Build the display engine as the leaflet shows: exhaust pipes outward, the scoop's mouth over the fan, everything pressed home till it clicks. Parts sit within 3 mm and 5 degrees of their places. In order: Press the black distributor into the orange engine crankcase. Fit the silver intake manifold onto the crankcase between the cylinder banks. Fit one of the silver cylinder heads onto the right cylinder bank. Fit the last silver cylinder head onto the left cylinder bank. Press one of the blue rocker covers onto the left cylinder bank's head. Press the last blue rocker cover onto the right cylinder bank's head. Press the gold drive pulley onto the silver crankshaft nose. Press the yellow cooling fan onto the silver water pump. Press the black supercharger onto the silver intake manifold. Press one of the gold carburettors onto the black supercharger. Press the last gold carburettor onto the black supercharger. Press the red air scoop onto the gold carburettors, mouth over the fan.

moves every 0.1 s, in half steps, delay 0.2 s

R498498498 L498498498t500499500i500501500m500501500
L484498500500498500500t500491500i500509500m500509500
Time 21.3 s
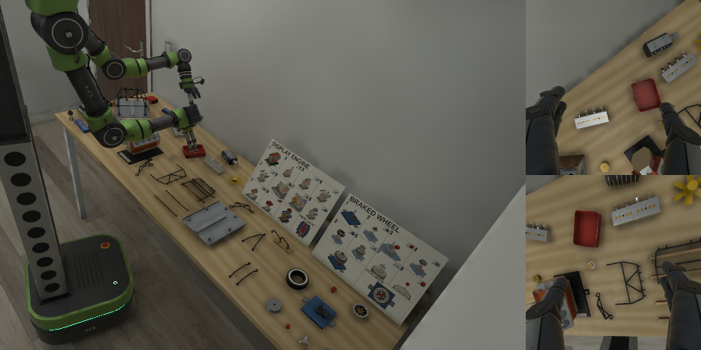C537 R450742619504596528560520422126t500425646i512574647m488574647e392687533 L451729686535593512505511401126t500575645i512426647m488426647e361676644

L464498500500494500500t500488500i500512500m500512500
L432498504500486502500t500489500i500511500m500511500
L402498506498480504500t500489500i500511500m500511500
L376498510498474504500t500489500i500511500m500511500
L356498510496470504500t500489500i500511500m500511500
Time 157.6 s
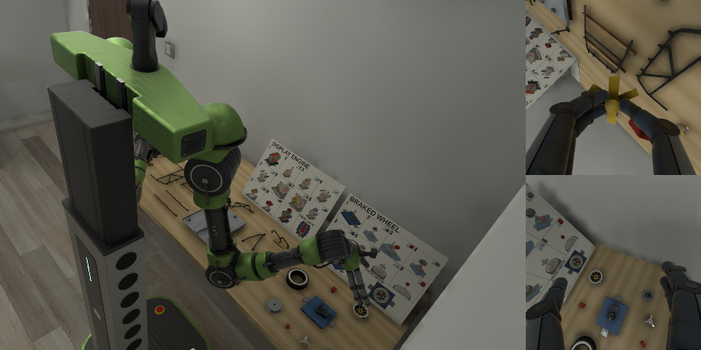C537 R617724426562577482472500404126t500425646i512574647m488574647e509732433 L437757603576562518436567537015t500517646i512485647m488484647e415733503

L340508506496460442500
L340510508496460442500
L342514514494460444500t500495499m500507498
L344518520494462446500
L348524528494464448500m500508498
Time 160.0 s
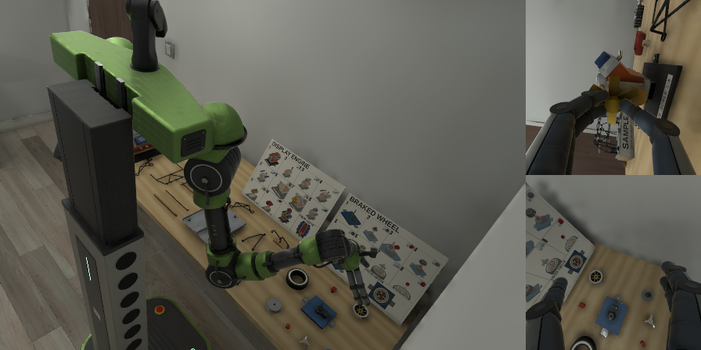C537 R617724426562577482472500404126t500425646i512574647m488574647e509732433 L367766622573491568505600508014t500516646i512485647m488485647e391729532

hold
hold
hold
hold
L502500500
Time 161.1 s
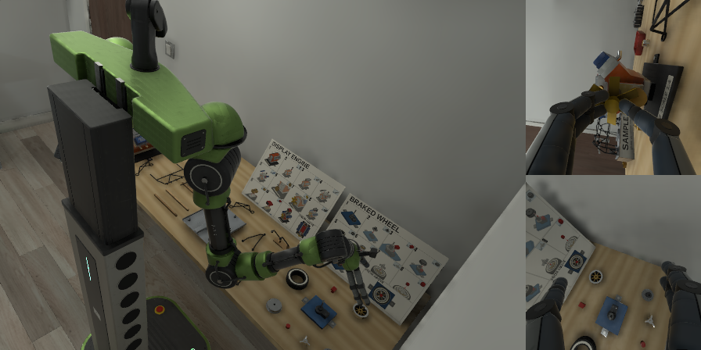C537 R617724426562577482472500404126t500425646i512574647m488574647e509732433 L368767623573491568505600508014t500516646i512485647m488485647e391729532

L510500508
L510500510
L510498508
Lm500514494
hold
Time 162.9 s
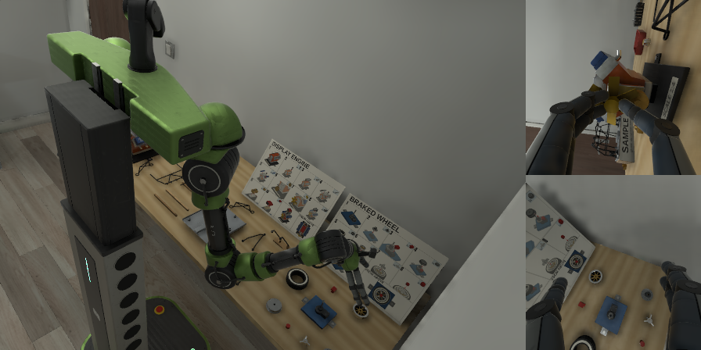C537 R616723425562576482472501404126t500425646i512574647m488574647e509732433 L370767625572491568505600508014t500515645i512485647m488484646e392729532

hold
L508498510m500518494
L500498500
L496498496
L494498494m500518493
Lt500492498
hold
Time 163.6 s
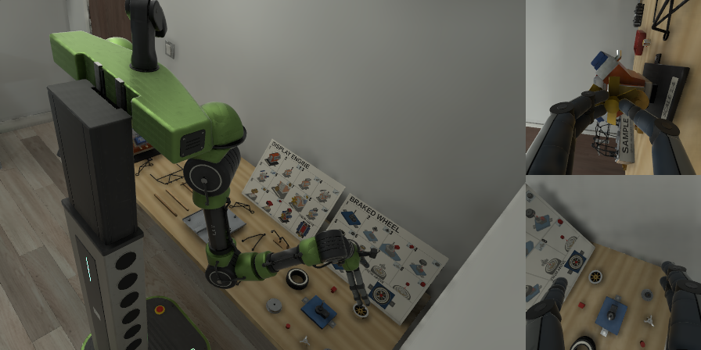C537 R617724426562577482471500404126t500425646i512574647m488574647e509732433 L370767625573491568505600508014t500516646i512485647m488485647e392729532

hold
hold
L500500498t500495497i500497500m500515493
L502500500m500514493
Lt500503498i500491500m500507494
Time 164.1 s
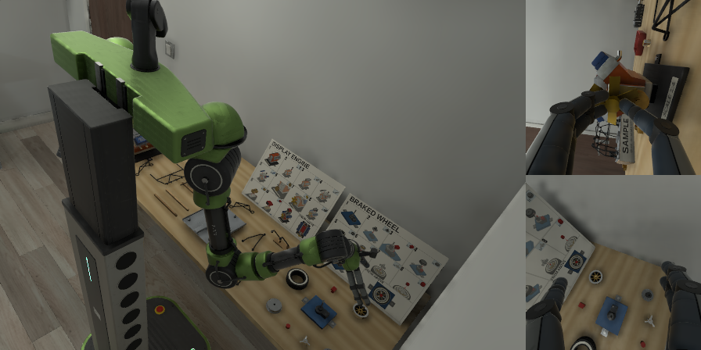C537 R617724426562577482471500404126t500425646i512574647m488574647e509732433 L370766624573491568505600508014t500516646i512485647m488485647e392729532

Lt500504499m500505495
L498500498t500505499m500503496
Lt500505499m500502497
Lt500505501m500500498
Lm500499499
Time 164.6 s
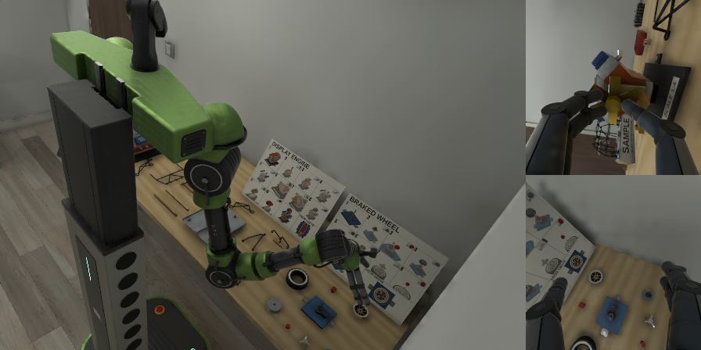C537 R617724426562577482472500404126t500425646i512574647m488574647e509732433 L370766625573491568505600508023t500521644i512477647m488484644e392729532

L494500492m500498501
L490498486m500497502
L484492470498498500500m500495502
L486480456490496496500t500504500i500496500m500491502
L510460440474488490500t500513500i500487500m500483502
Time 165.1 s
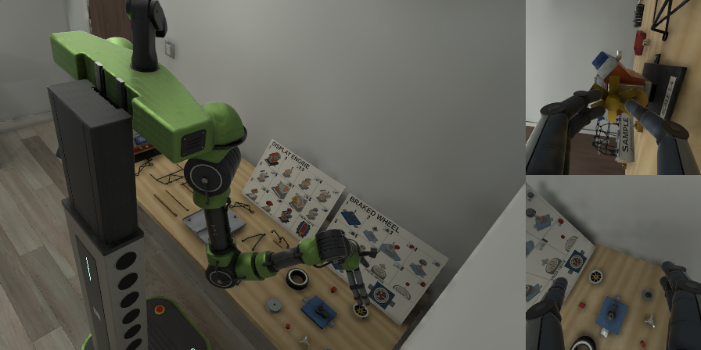C537 R617724426562577482472500404126t500425646i512574647m488574647e509732433 L369767623573491568505600508029t500525645i512476647m488481644e391729532

L542438432458478482500t500518500i500482499m500479501
L578428438446468480500i500485500m500484501
L604428454442462478500
L624442476440458480500
L632456494440454480500
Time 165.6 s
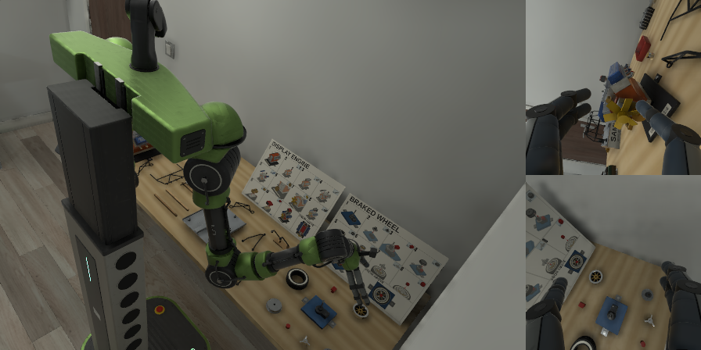C537 R617724426562577482472500404126t500425646i512574647m488574647e509732433 L378755611559507581517596479067t500543645i512459647m488459647e410733516

L636470508442448484500
L634480518446444486500
L632488524450442488500
L630492530456440488500
L628496534460438490500
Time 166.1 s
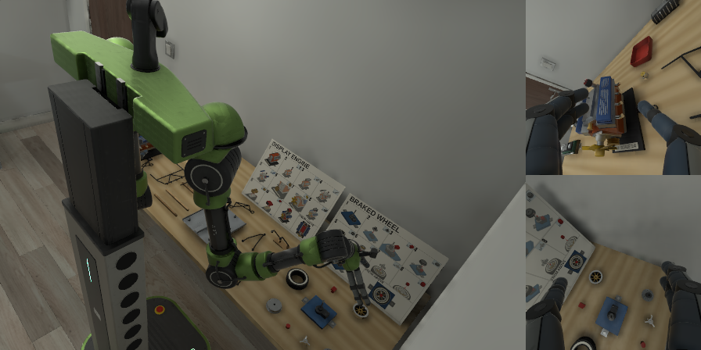C537 R617724426562577482472500404126t500425646i512574647m488574647e509732433 L407749613527539588542578453069t500543645i512458647m488458647e422731497

L628500538464434490500
L630504544470432488500
L634506550474428486500
L636510554478428482500
L638514556482426480500
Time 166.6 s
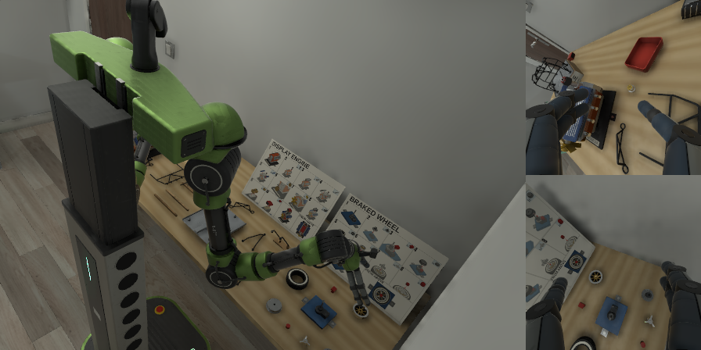C537 R617724426562577482472500404126t500425646i512574647m488574647e509732433 L434750621487561578570561463069t500543645i512458647m488458647e412733505

L636518558486426476500
L636520562490426472500
L632522566492428466500
L630524568494432460500
L628526568496436456500
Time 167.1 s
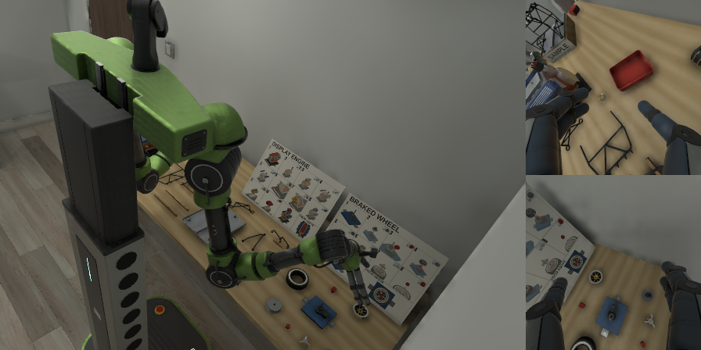C537 R617724426562577482472500404126t500425646i512574647m488574647e509732433 L463754634461574555589545503069t500543645i512458647m488458647e425731533

L626528568498442454500
L624530568498446452500
L622536568498452450500
L604538560496460454500
L576540546498472462500
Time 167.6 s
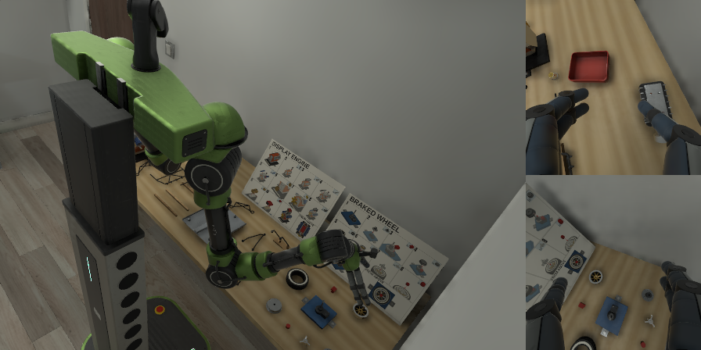C537 R617724426562577482472500404126t500425646i512574647m488574647e509732433 L492761649467587536589515543069t500543645i512458647m488458647e442720552

L544534528498484474500
L520530512500492486500
L504520504
L498512502
L498506502500500498500
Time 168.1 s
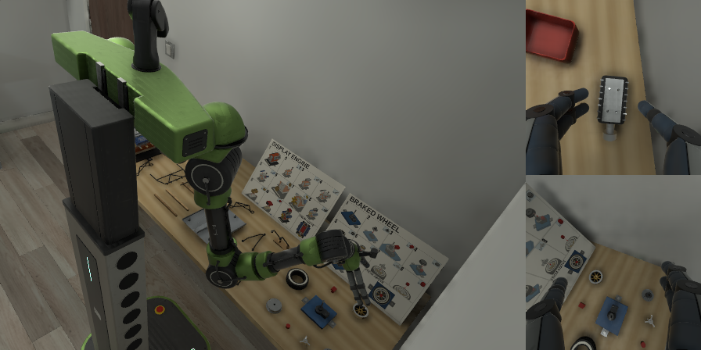C537 R617724426562577482472500404126t500425646i512574647m488574647e509732433 L503768655478593531583501555069t500543645i512458647m488458647e448714559

hold
hold
hold
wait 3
L496498498
hold
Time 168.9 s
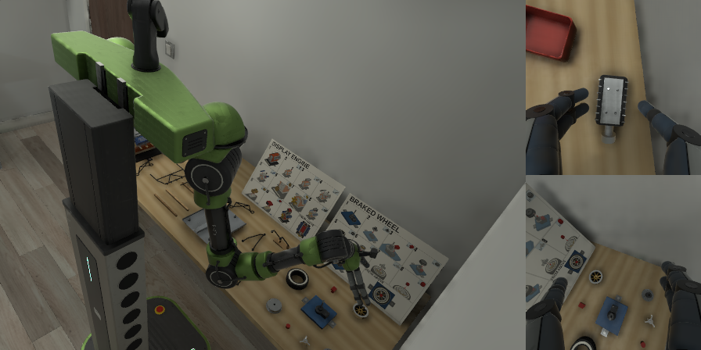C537 R617724426562577482472500404126t500425646i512574647m488574647e509732433 L503770655479593531583500555069t500543645i512458647m488458647e448714559

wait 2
L496508500
L496518498
L496530498
L496536498
L498540500502502500500
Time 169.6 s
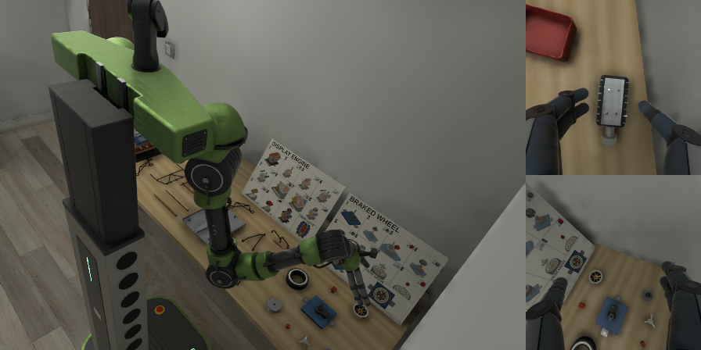C537 R617724426562577482472500404126t500425646i512574647m488574647e509732433 L503771655479593531583500555069t500543645i512458647m488458647e448714559

L498538500
L498534498
L498526498t500498500i500502500m500502500
L498518498500500498500t500495500i500503500m500503500
L498512500t500498500i500502500m500502500
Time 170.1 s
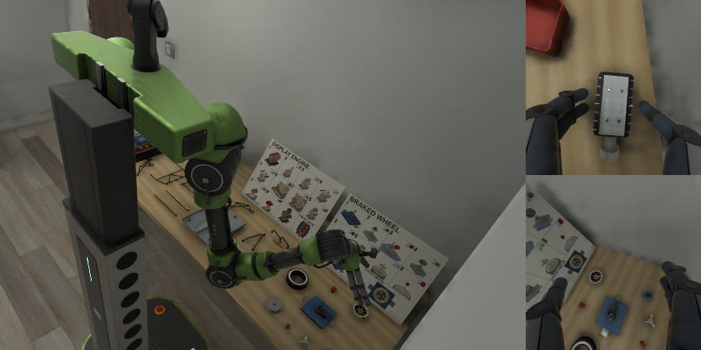C537 R617724426562577482472500404126t500425646i512574647m488574647e509732433 L503780655479592532584500555069t500543645i512458647m488458647e448714560

L498506500t500494499i500505499m500505499
Lt500501500i500501500m500500499
Lm500499500
Lt500496500i500504500m500504500
Lt500495500i500505500
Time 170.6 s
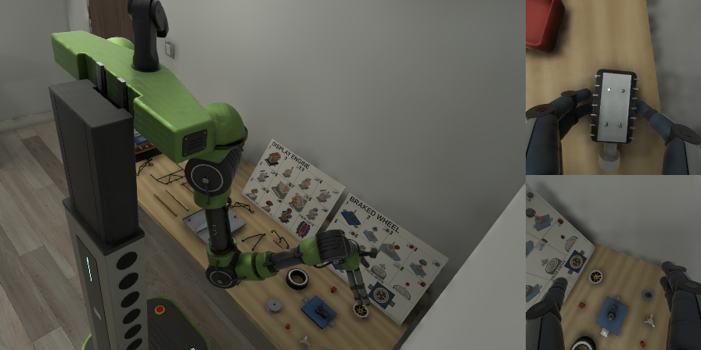C537 R617724426562577482472500404126t500425646i512574647m488574647e509732433 L503782655480593532584500555061t500539645i512461647m488462646e448714560

Li500505500m500505500
Lt500495500i500505500m500505500
Lt500495500i500505500m500505500
Lt500497500i500502500m500502500
Lt500491498i500507498m500506499
Lt500484496i500512497m500512498
Lt500483495i500513497m500513497
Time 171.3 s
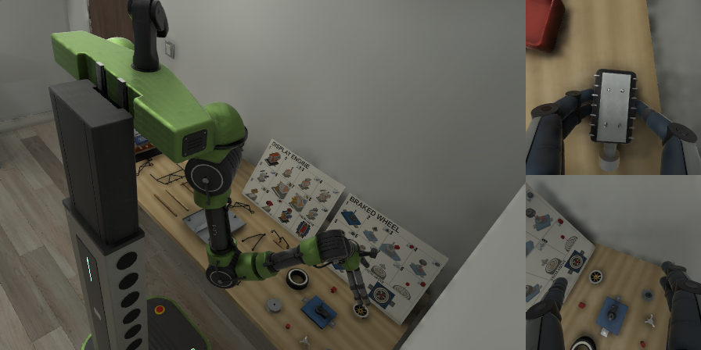C537 R617724426562577482472500404126t500425646i512574647m488574647e509732433 L503782655480593532584500555050t500534645i512467647m488467646e448714560

L498492500t500482496i500515497m500515497
L498486500t500483496
L498474498
L498466498
L500458498
L498458498
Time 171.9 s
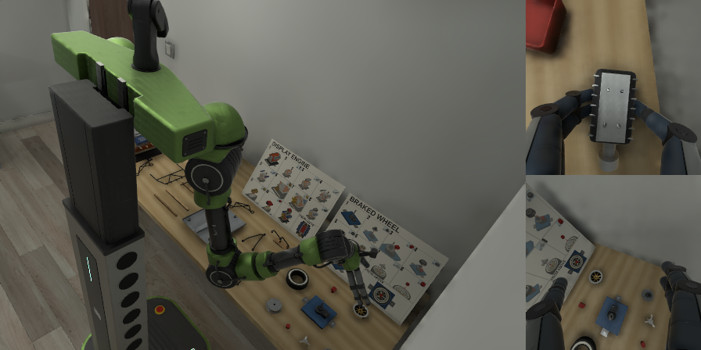C537 R617724426562577482472500404126t500425646i512574647m488574647e509732433 L502780655480593532584499555049t500533645i512467646m488467646e447714559

L498462498
L498470500
L498482500
hold
hold
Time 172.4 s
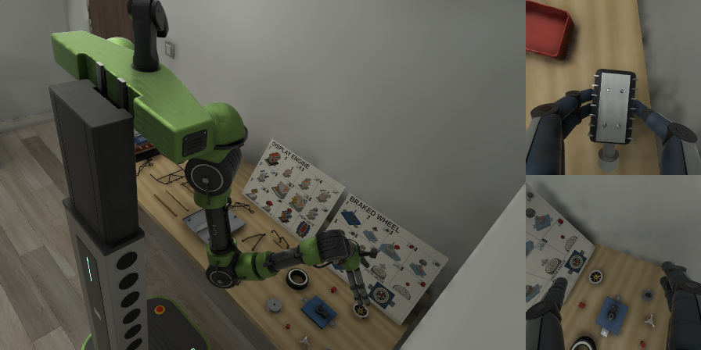C537 R617724426562577482472500404126t500425646i512574647m488574647e509732433 L503773655480593532584499555049t500533645i512467646m488467646e447715559

hold
L498492480500504500500
L498486456500508500500
L498480424500516500500
L498474402500522500500
L496468382500528502500
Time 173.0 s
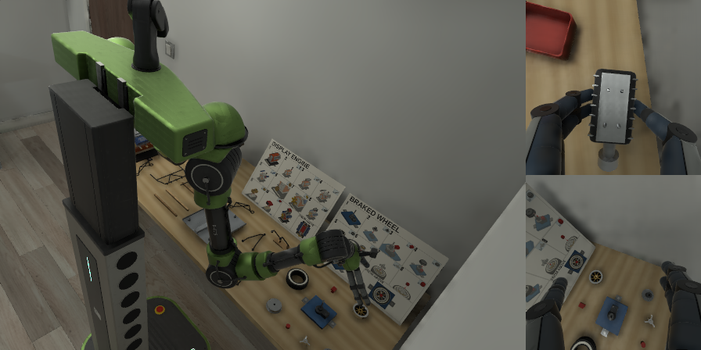C537 R617724426562577482472500404126t500425646i512574647m488574647e509732433 L503771651481593532585500552049t500533645i512467646m488467646e444719554

L496464368498534502500
L496462360498536502500
L496462358498538500500
L496464364498534500500
L498468374498532500500
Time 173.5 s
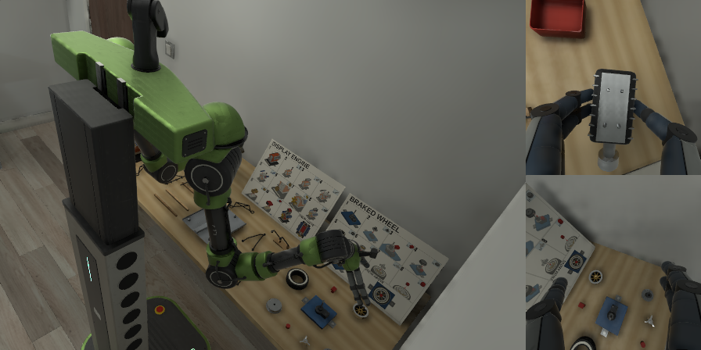C537 R617724426562577482472500404126t500425646i512574647m488574647e509732433 L502764624488593536595500531049t500533645i512467646m488467646e433729535

L498472394498526500500
L498478416498520502500
L498486446
L498492468498506500500
L498496486
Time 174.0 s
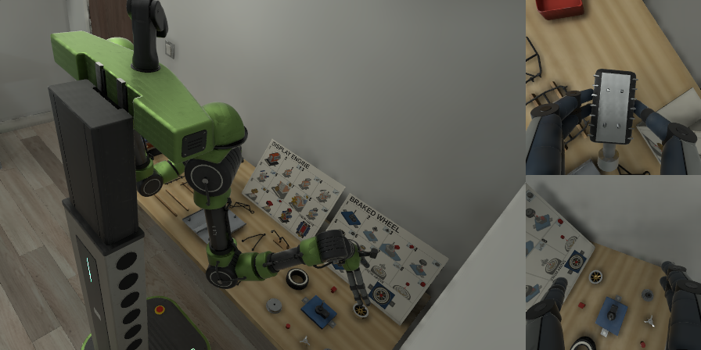C537 R617724426562577482472500404126t500425646i512574647m488574647e509732433 L502758602495593537599500512049t500533645i512467646m488467646e426732524

hold
hold
hold
R498494498 L498494500
R498482500e500484500 L498482500e502484502
R498464500e500466500 L498464500e502466502
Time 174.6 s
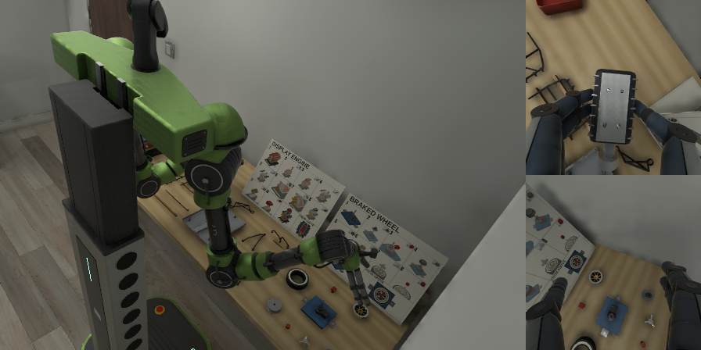C537 R617724426562577482472500404126t500425646i512574647m488574647e509732433 L503757598496593537600500509049t500533645i512467646m488467646e424732523

R496446500e502450500 L498446500e502450502
R496436498e506446498 L498436500e504446502
R496436498e506446498 L498436500e504446502
R498440500e504446500 L498440500e502448502
R498446500e502448500 L498446498e502448500
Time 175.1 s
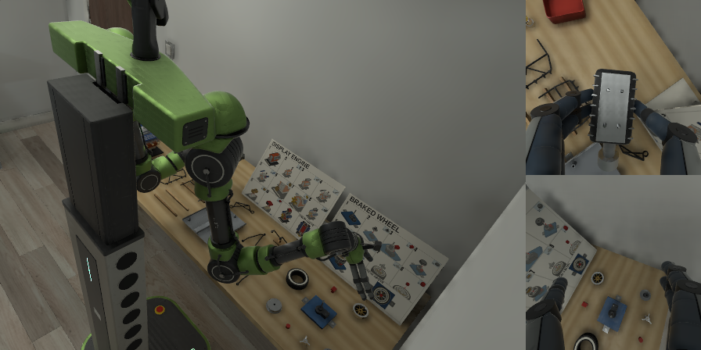C537 R617714426562577482472500404126t500425646i512574647m488574647e510725433 L503747598496593537600500509049t500533645i512467646m488467646e425725523

R498452500e498450500 L496452498e500450500
R498464500e492452502 L496464498e498450498
R496480498
L498492500
hold
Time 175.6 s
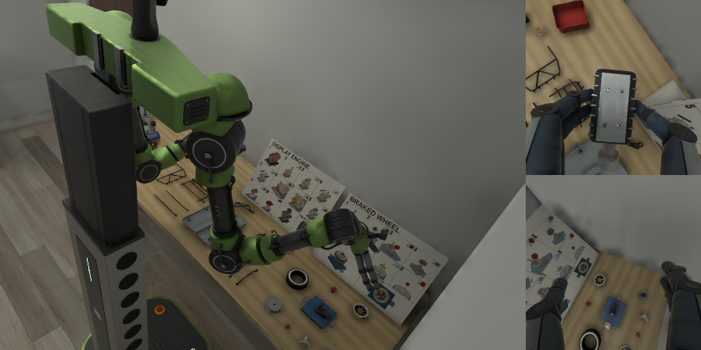C537 R617704426562577482472500404126t500425646i512574647m488574647e509712433 L503737598496593537600500509049t500533645i512467646m488467646e424712523

R498496500
hold
hold
hold
B499503499
B498509497
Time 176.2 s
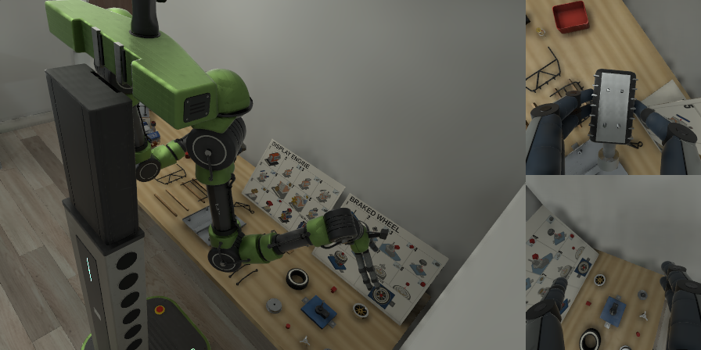C537 R617704426562577482472500404126t500425646i512574647m488574647e509712433 L503737598496593537600500509049t500533645i512467646m488467646e424712523

B497516495
B496522494
L492500504500500500500 B495527492
B494533491
B493538489
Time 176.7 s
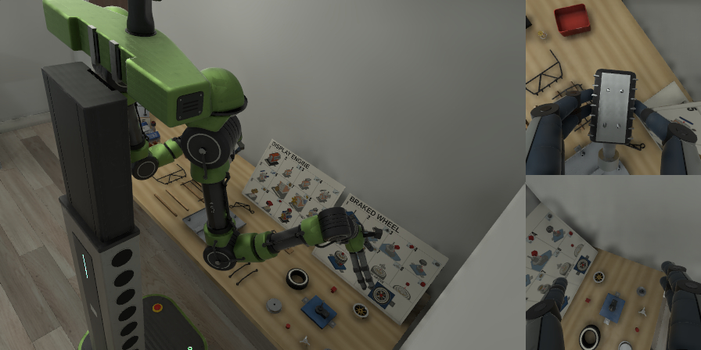C537 R610704427561577481470500405126t500425646i512574647m488574647e501712436 L499737601497593537600501508049t500533645i512467646m488467646e418712528

B492544487
B492548486
B491553485
B490557484
B489561482
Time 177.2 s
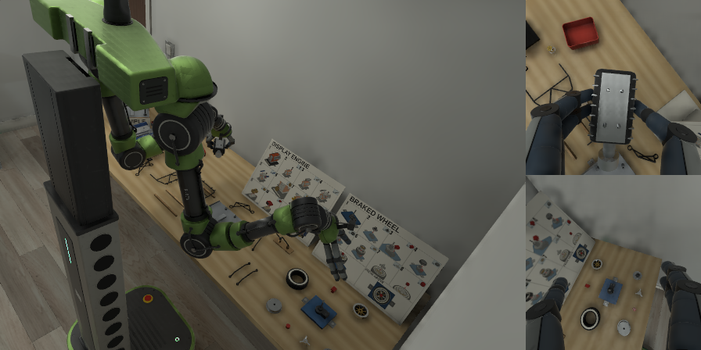C537 R593704431560577479466500406126t500425646i512574647m488574647e485712445 L488737609498593537600501504049t500533645i512467646m488467646e405712539

B489564482
B488567481
B488570480
B487572479
B487573479
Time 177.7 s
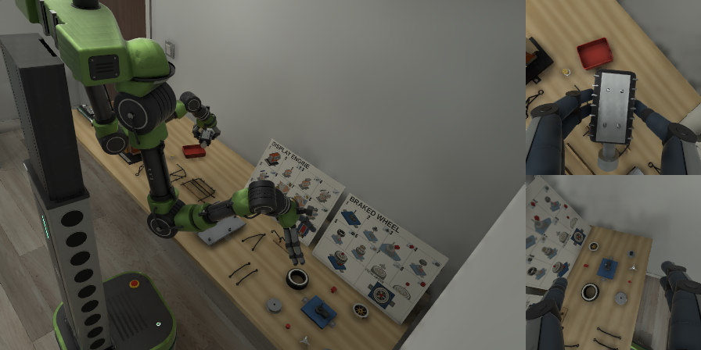C537 R564704441559577475460500408126t500425646i512574647m488574647e457712461 L470737625500593537600501497049t500533645i512467646m488467646e384712560

B487574479
B488575479
L498498500 B487575478
B487574478
B487573479
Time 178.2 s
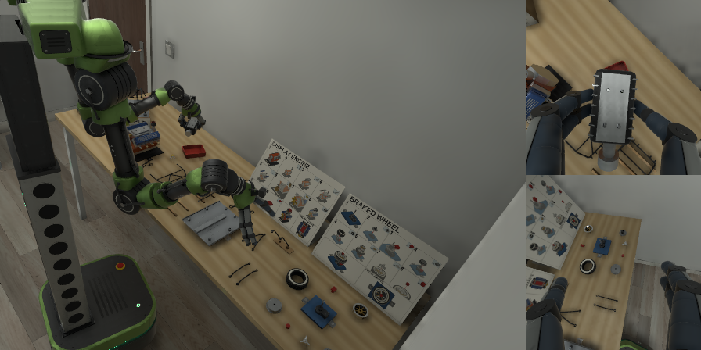C537 R530704455557577470453500412126t500425646i512574647m488574647e425712483 L451737646503593537599501490049t500533645i512467646m488467646e360712588

B488572480
B488570480
B488568480
B489565481
B489562483
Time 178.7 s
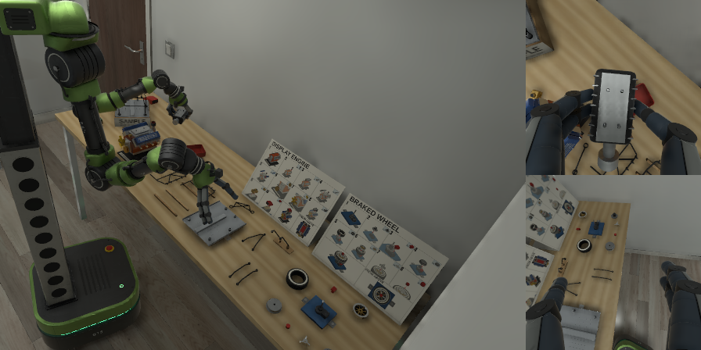C537 R494704472554577466446500416126t500425646i512574647m488574647e390712511 L432737669506593536598501481049t500533645i512467646m488467646e335712622

B490557484
B490553485
B491549485
B492545487
B493539489
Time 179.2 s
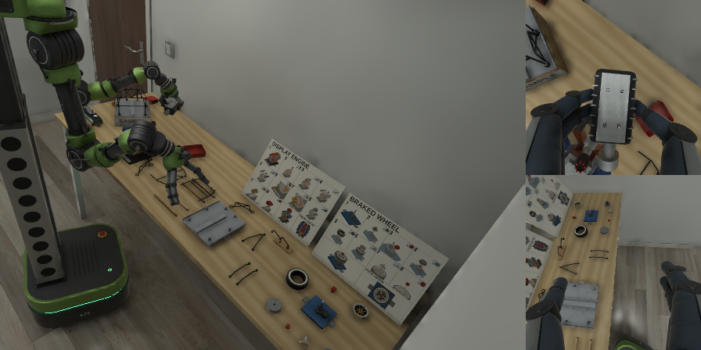C537 R469704487552577462441500419126t500425646i512574647m488574647e369712531 L419737688509593536597501475049t500533645i512467646m488467646e320712645

B494534491
B495528492
B496523493
B497517495
B498511497
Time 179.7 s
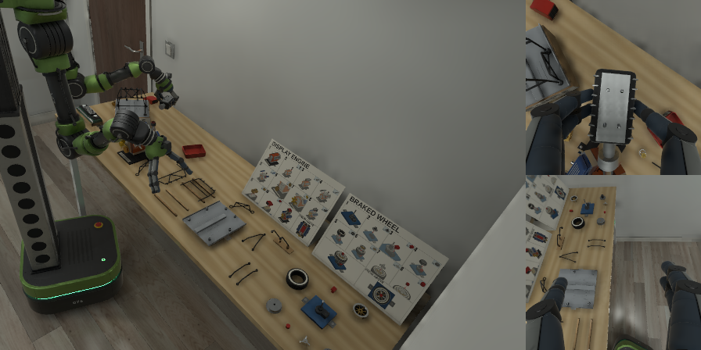C537 R455703497551576460438500422126t500425646i512574647m488574647e357712544 L412737699510593535596501472049t500533645i512467646m488467646e312712659

hold
hold
hold
L492496478500504500500t500484497m500516496
L480494458500508500500
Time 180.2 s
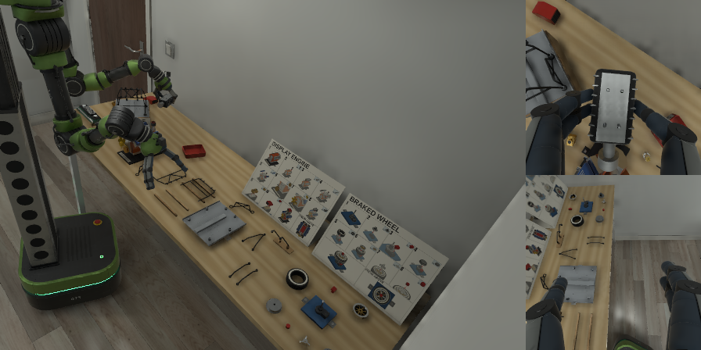C537 R452704499550577460437500422126t500425646i512574647m488574647e355712546 L411737701510593536596501471049t500533645i512467646m488467646e311712661

L468494426500516500500
L458494402500522500500
L452494378500530500500
L446494364498536500500
L444496356498538502500
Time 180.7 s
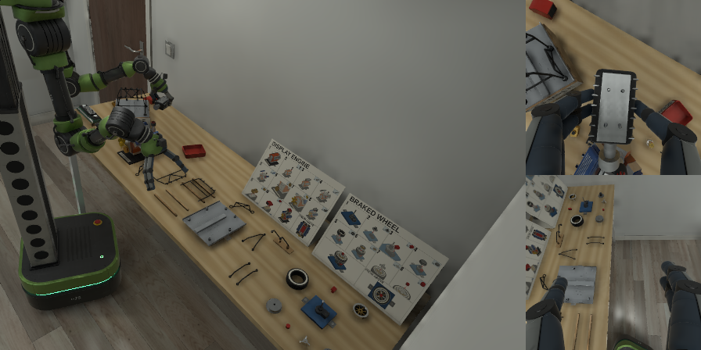C537 R452704499550577460437500422126t500425646i512574647m488574647e355712546 L406736688514593535592501461049t500533645i512468646m488468646e301713658

L442500356498538502500
L444506358498538502500
L446514366498534500500
L458528400498526500500
L474540438498518500500
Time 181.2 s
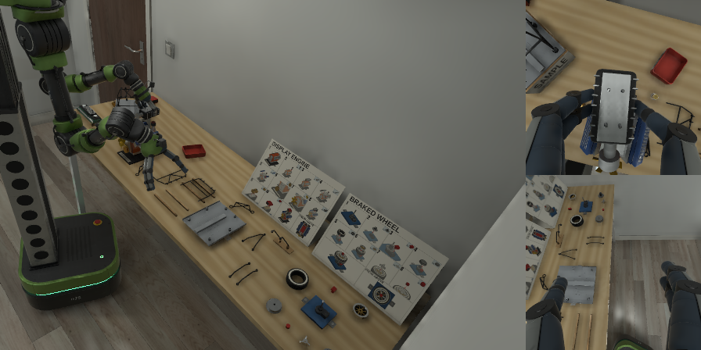C537 R452704499550577460437500422126t500425646i512574647m488574647e355712546 L395736656522593530578502437049t500533645i512468646m488468646e287713658

L488540474
L494532492
L498518500
L498510500
hold
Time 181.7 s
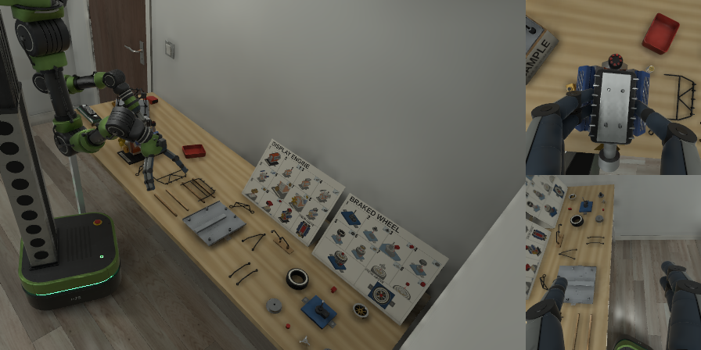C537 R452704499550577460437500422126t500425646i512574647m488574647e355712546 L391743645525593527571501430049t500533645i512468646m488468646e282712660

hold
hold
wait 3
L496498504
hold
hold
